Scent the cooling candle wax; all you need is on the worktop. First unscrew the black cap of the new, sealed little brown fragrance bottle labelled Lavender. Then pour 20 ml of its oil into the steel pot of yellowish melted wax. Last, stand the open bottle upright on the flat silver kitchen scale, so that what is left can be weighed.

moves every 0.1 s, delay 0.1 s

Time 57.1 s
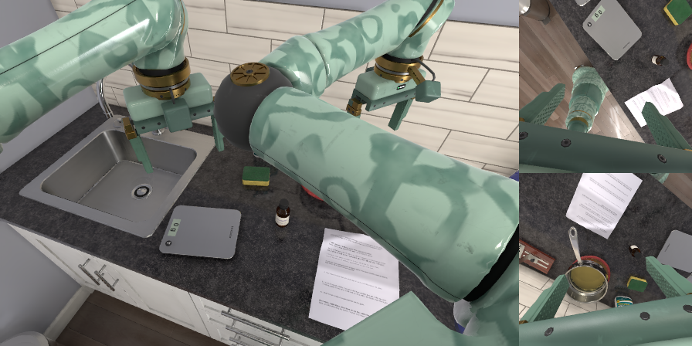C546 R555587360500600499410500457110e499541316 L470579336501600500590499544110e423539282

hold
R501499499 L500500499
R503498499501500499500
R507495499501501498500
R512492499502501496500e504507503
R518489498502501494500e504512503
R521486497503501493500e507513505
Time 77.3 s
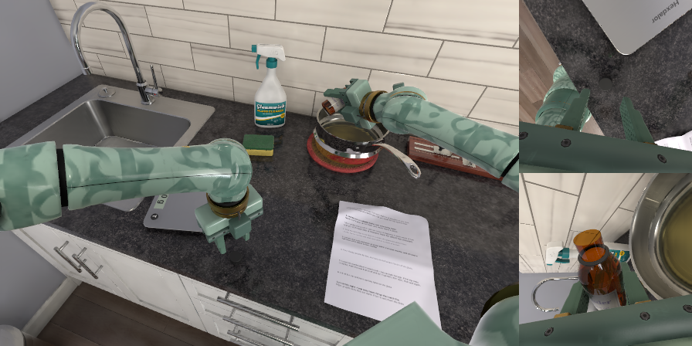C546 R546598412453538580554584492040e608569306 L488626323500600499583500555044e433544283

hold
hold
hold
hold
hold
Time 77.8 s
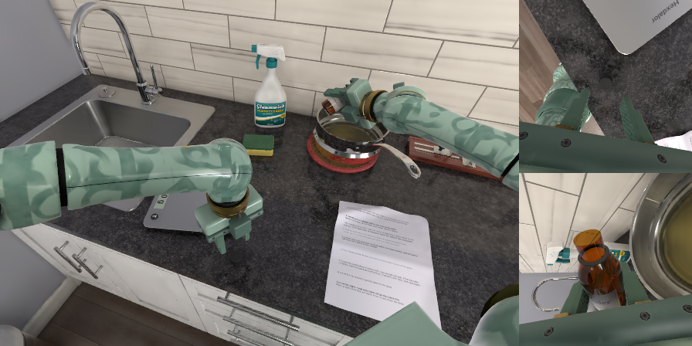C546 R546598412453538580554584492040e608569306 L488626323500600499583500555044e433544283

hold
hold
R499499499499500502500 L497497497
R499499499498500505500 L493495493
R499499499497499508500 L487492488
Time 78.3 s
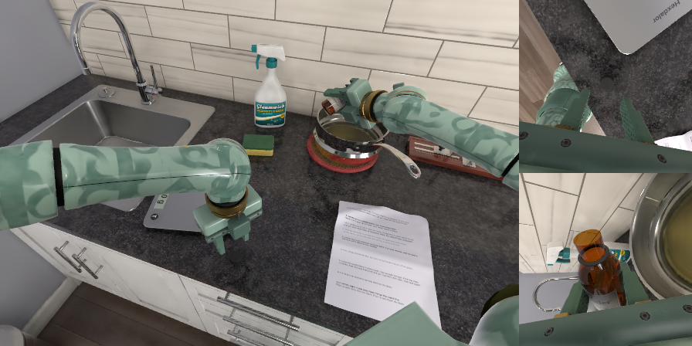C546 R546598412452538579552585491040e608568306 L486625321500600500583500555044e431543283

R499499498496499511500 L482490482e477483495
R498498498496500513500 L477489477
R498498498496500513500 L474490473500500500500
R498498499495500513500 L472492472
R499498499495500513500 L472494472
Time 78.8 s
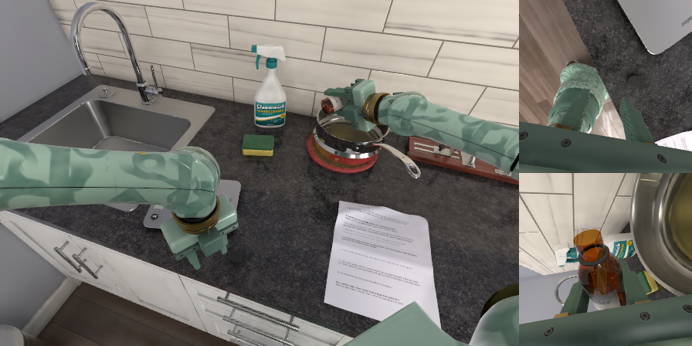C546 R545598412444532576531594484040e609564308 L474620310500600500583500555044e416534278

R499498499496500513500 L472495472
R499498499496500512500 L473496472
R499498499497500509500 L476498475
R499498499498500505500 L480499481
R500499499 L487499488
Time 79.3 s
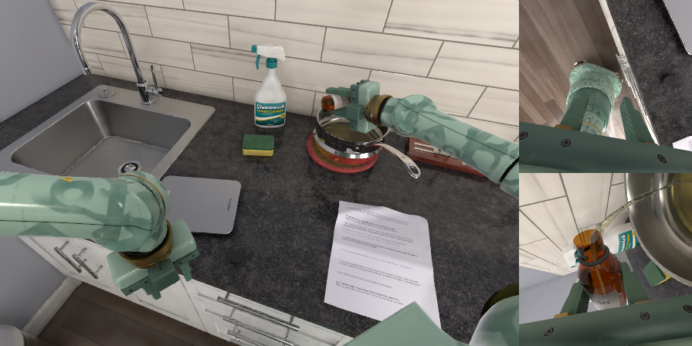C546 R545597412439527574514596477040e607572305 L461618297500600500583500555044e402530271

R500499500500500501500 L494499493
hold
R500500499 L499500499
hold
hold
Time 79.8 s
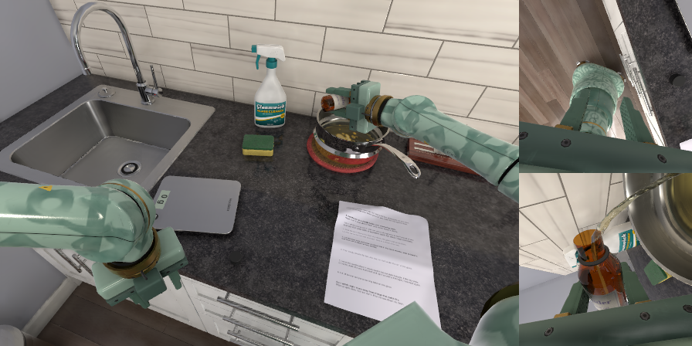C546 R545597412439526574513596477040e607572305 L459618295500600500583500555044e400530269

hold
hold
hold
hold
hold
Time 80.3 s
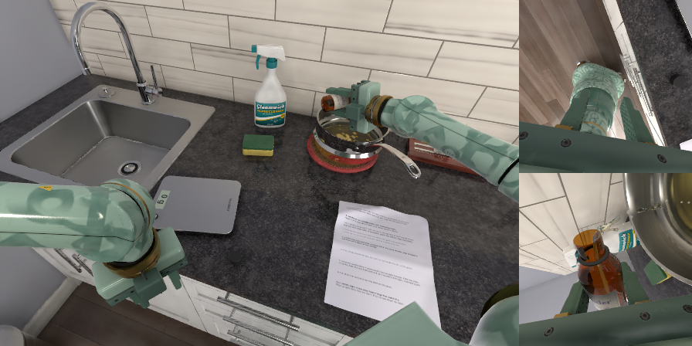C546 R545597412439526574514596477040e607572305 L459618295500600500583500555044e400530269

hold
hold
hold
hold
hold
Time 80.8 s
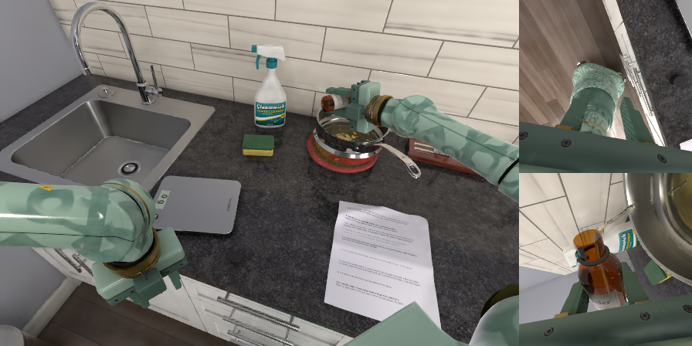C546 R545597412439526574514596477040e607572305 L459618295500600500583500555044e400530269

hold
hold
hold
hold
R500499500500500499500
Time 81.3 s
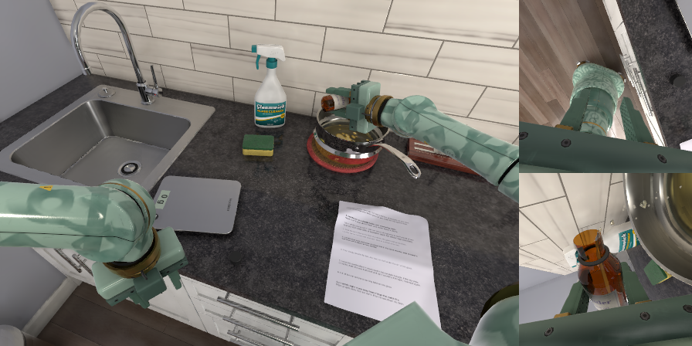C546 R545597412439526574514596477040e607572305 L459618295500600500583500555044e400530269

R500499500501500498500e502494503
R501500500502500494500
R501500500504500490500
R501500500504500488500
R502500499504500488500
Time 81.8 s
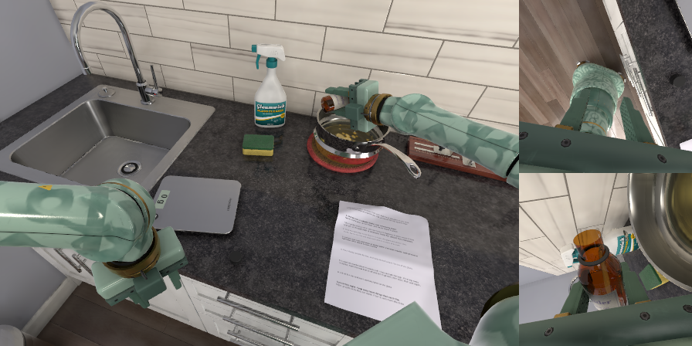C546 R545597412442530576526595482040e609565308 L459618295500600500583500555044e400529269

R503500499504500488500
R502500499504500486500e501498500
R501500500505501484500
R502500501507501483500
R502500501507500482500
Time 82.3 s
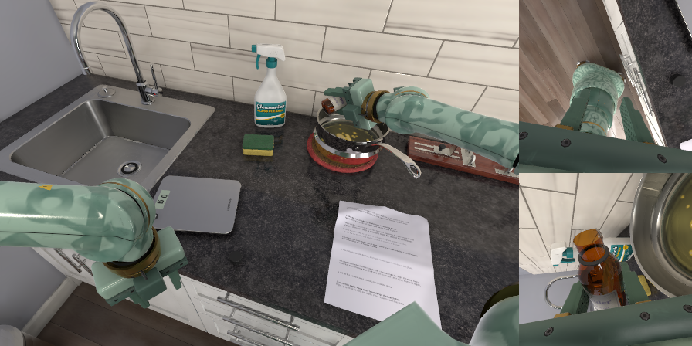C546 R545598412451537579550586491040e609564308 L459618295500600500583500555044e400529269

R497500497506498482500
R488500493506496483500
R477501488507494484500
R468502483507491486500
R462503479507490486500
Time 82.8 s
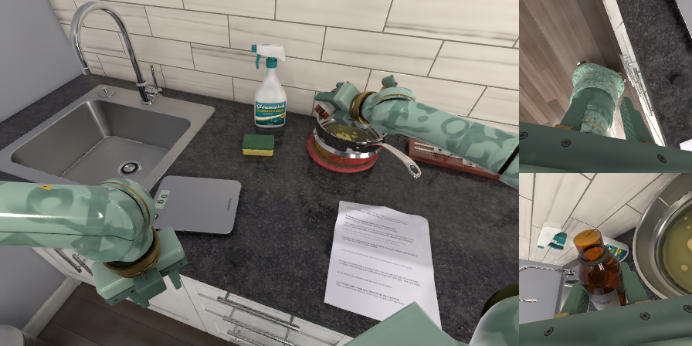C546 R537599407456541580574567506040e607568308 L459618295500600500583500555044e400529269

R459504478507489486500
R455506476508489487500
R453507476508489488500
R452508475508489488500e479521503
R452509474508488488500
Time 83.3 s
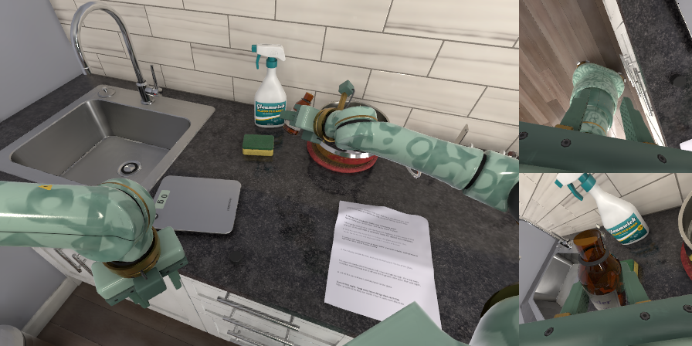C546 R513602395451541577584545530040e599577310 L459618295500600500583500555044e400529269

R451512473509488489500
R451512474510488490500
R451514474510488490500
R452515475510488491500
R453517475510488491500
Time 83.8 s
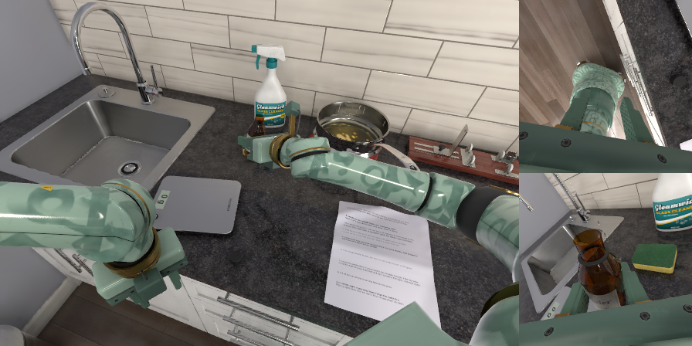C546 R487610381442538572581521554040e585588311 L459618295500600500583500555044e400530269

R454519474510487492500
R455523475509486493500
R458526477508485495500
R465529480506485497500
R473529483503486498500
